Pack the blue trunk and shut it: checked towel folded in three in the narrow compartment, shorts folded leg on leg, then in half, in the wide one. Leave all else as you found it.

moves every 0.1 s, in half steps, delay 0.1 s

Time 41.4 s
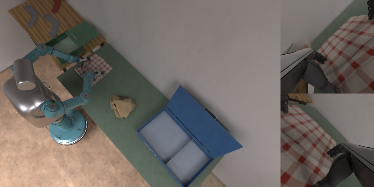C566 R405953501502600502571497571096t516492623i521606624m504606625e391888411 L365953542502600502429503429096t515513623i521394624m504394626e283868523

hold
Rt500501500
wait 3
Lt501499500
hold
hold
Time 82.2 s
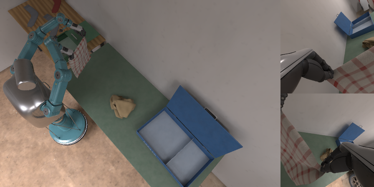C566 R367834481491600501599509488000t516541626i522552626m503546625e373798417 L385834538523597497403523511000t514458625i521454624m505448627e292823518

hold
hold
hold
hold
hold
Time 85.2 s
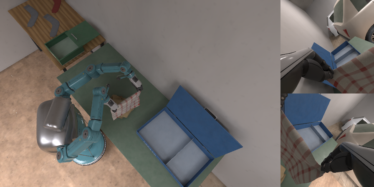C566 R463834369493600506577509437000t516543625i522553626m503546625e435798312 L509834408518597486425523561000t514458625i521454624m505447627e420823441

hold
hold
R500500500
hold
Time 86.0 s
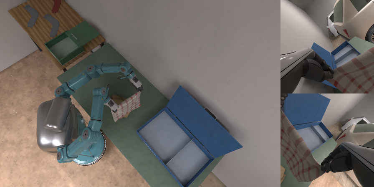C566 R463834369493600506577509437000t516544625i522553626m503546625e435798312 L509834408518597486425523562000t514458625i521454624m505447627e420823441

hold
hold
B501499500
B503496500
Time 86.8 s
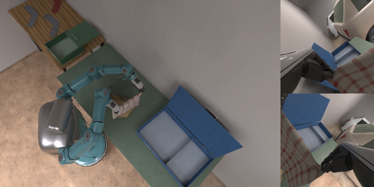C566 R469834365494600506577509437000t516544625i522553626m503546625e441798307 L515834404518597485425523561000t514458625i521454624m505447627e426823436

B523473500
B527470500
B530466500
B533462501
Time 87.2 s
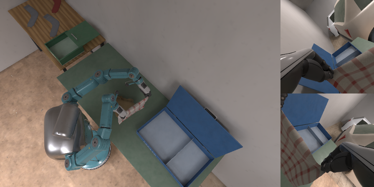C566 R483834354494600506577509437000t516544625i522553626m503546625e455798297 L529834393518597485425523561000t514458625i521454624m505447627e440823426

B536459501
B539456500
B541454500
B543452500
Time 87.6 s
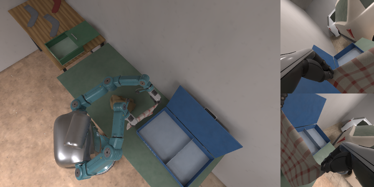C566 R503834339493600506577509437000t516544625i522553626m503546625e475798281 L549834378518597486424523561000t514458625i521454624m505447627e461823410

B544450500
B545448500
B546447501
B547446501
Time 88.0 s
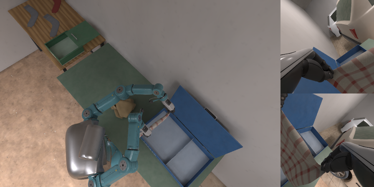C566 R528834320493600506577509437000t516544625i522553626m503546625e500798263 L574834359518597486424523561000t514458625i521454624m505447627e485823392

B548446500
B548446500
B547447500
B546448500
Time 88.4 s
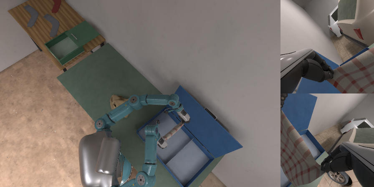C566 R554834301493600506577509437000t516544625i522553626m503546625e525798244 L600834340518597486424523561000t514458625i521454624m505447627e510823373

B544449500
B543451501
B541453501
B539456500
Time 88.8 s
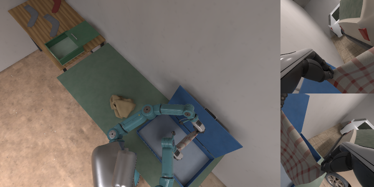C566 R577834284493600506577509437000t516544625i522553626m503546625e549798227 L623834323518597486424523561000t514458625i521454624m505447627e534823356

B537458500
B534461500
B531465500
B527469500
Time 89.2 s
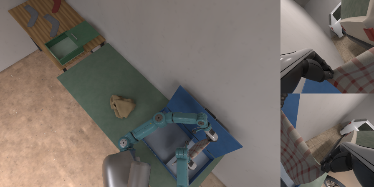C566 R596834270493600506577509437000t516544625i522553626m503546625e567798213 L642834309518597486424523561000t514458625i521454624m505447627e552823342

B524473500
B520477500
B516481500
B513486501
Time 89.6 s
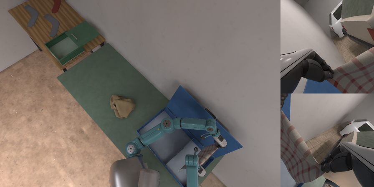C566 R607834261493600506577509437000t516544625i522553626m503546625e579798204 L653834301518597486424523561000t514458625i521454624m505447627e564823333

B509491501
B504495500
hold
hold
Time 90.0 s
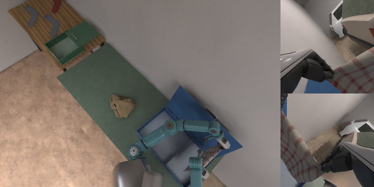C566 R610834259493600506577509437000t516544625i522553626m503546625e582798202 L655834299518597486424523561000t514458625i521454624m505447627e566823331

hold
hold
hold
hold
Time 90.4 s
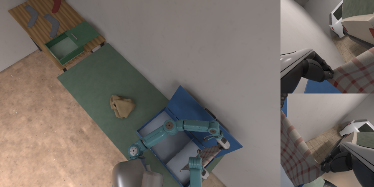C566 R610834260493600506577509437000t516544625i522553626m503546625e581798202 L655834299518597486424523561000t514458625i521454624m505447627e566823331

hold
hold
hold
hold
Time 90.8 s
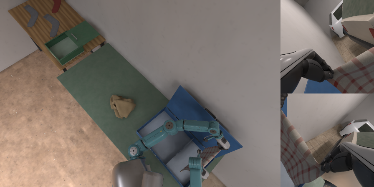C566 R609834260493600506577509437000t516544625i522553626m503546625e581798202 L655834299518597486424523561000t514458625i521454624m505447627e566823331

hold
hold
hold
hold
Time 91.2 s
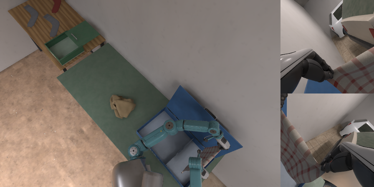C566 R609834260493600506577509437000t516544625i522553626m503546625e582798202 L655834299518597486424523561000t514458625i521454624m505447627e566823331

hold
hold
hold
hold
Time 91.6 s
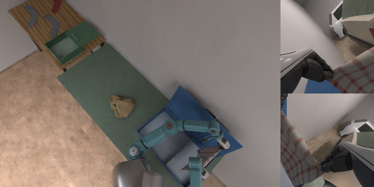C566 R609834260493600506577509437000t516544625i522553626m503546625e582798202 L655834299518597486424523561000t514458625i521454624m505447627e566823331

hold
hold
hold
hold
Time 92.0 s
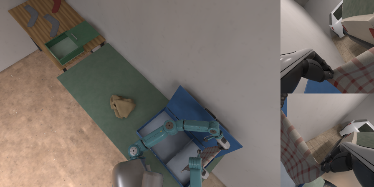C566 R609834260493600506577509437000t516544625i522553626m503546625e582798202 L655834299518597486424523561000t514458625i521454624m505447627e566823331

hold
hold
hold
hold
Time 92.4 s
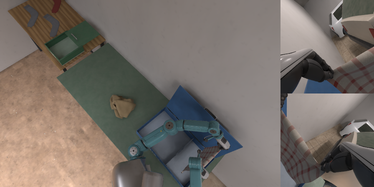C566 R609834260493600506577509437000t516544625i522553626m503546625e582798202 L655834299518597486424523561000t514458625i521454624m505447627e566823331

hold
hold
hold
hold
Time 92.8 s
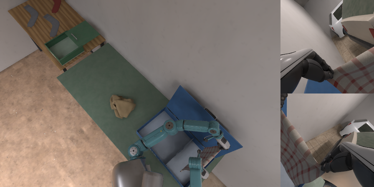C566 R609834260493600506577509437000t516544625i522553626m503546625e582798202 L655834299518597486424523561000t514458625i521454624m505447627e566823331

hold
hold
R502508497 L502508497
R504516493 L504516493
R506524490 L506526490498500499500
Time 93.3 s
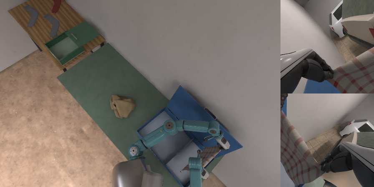C566 R610836259493600506577509437000t516544625i522553626m503546625e582798201 L656835298518597486424523561000t514458625i521454624m505447627e566824331

R508530486 L507532488
R508534486 L507534488498500496500
R508534486e507500484 L508534486
R508534486e500492484 L508532486
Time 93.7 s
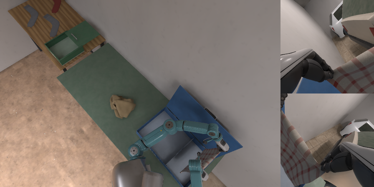C566 R612843256493600506577509437000t516544625i522553626m503546625e585800197 L657842295520597484425525561000t514458625i521454624m505447627e567828334

R508532486e497490486 L508534486498500499500
R508532486e497490486 L506534485
R508532486e503498488 L507534488498502499500
R508532486e509504489 L507532488498502496500
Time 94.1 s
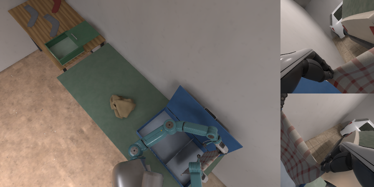C566 R613850253493600506577509437000t516544625i522553626m503546625e585798194 L659850292520596483425526561000t514458625i521454624m505447627e567832334

R511534486 L508534486
R511532486 L508534486
R508534486 L508534486498500499500
R508532486 L508534486
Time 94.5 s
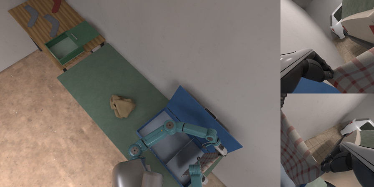C566 R615857250493600506577509437000t516544625i522553626m503546625e588800191 L661857289522596482426528561000t514458625i521454624m505447627e568836335

R508532486 L507532488499500497500
R507532488 L505532487499500497500
R507528488 L507528488
R505522491 L505522491498500499500
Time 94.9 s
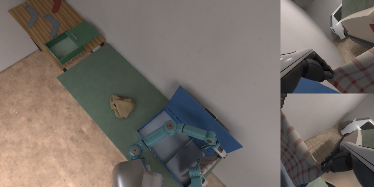C566 R617864247493600506577509437000t516544625i522553626m503546625e590803189 L662864287523596481426530560000t514458625i521454624m505447627e569840334

R504514493499502502500 L504516493
R502508497 L502508497498500499500
R500502500500500500500
hold
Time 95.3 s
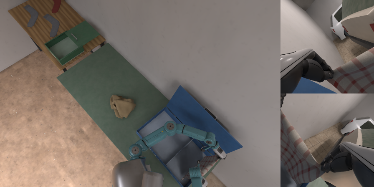C566 R617866246493600505577509437000t516544625i522553626m503546625e591804189 L663866286524595480426531560000t514458625i521454624m505447627e569842334

hold
hold
hold
hold
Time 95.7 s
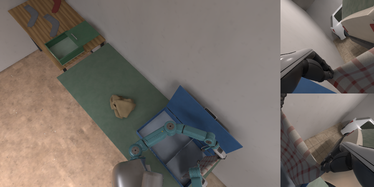C566 R617866247493600506577509437000t516544625i522553626m503546625e591804189 L663866286524595480426531560000t514458625i521454624m505447627e569842334

hold
hold
hold
hold
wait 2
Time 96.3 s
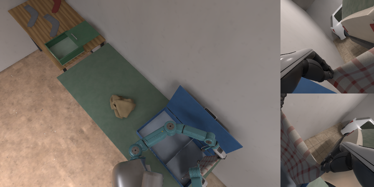C566 R617866247493600506577509437000t516544625i522553626m503546625e591804189 L663866286524595480426531560000t514458625i521454624m505447627e569842334

hold
hold
R500506500 L499508502
R499514502 L498514503e493500508
R495522504502500501500 L495522504
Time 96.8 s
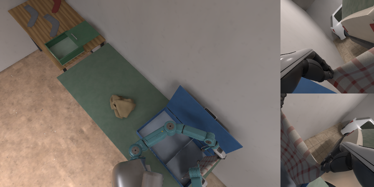C566 R617867247493600506577509437000t516544625i522553626m503546625e591804189 L663867286523595480426531560000t514458625i521454624m505447627e569842335

R494526506 L494524506502500501500
R493528508 L493528508
R492526509501500503500 L492524509502500501500
R488524512e501506510 L490524513501500503500
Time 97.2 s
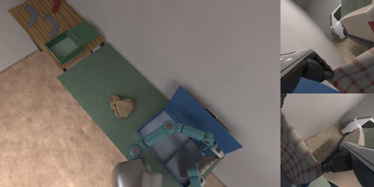C566 R616873248492599506577510437000t516544625i522553626m503546625e593807190 L661873288523596482426529561000t514458625i521454624m505447627e567844337

R487524513502500504500e499504513 L489524514501500503500
R487522513e501506514 L487522513
R488522516 L486520515503500502500
R486520515502500501500 L485520517
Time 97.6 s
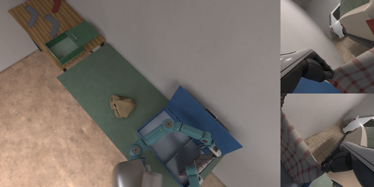C566 R613877251490599507577512437000t516544625i522553626m503546625e593808194 L659877291522596483426528561000t514458625i521454624m505447627e565846340

R486520515503500502500 L485522514502500504500
R485518517502500504500 L485520517
R485518517502500504500 L485518517502500504500
R485518517 L485518517502500504500
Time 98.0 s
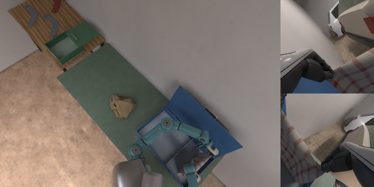C566 R610881255489599509577515437000t516544625i522553626m503546625e593811197 L655882294519597484425525561000t514458625i521454624m505447627e563847343

R483520518502500504500 L485518517
R485518517e507522511 L485518517502500504500
R485518517e512532512 L485518517
R485520517503500502500e514538511 L485518517502500504500
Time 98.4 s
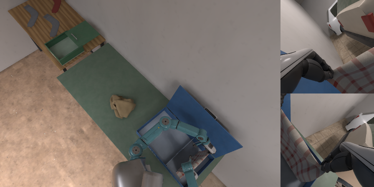C566 R607886259487599510576517438000t516544625i522553627m502546625e595815200 L652886298517597486424522561000t514458625i521454624m505447627e560849346

R485518517e513536510 L485518517
R486518515502500504500e514540508 L485518517502500501500
R486520515e512542512 L486520515503502502500
R486522515502500504500e511542509 L488522516502500504500
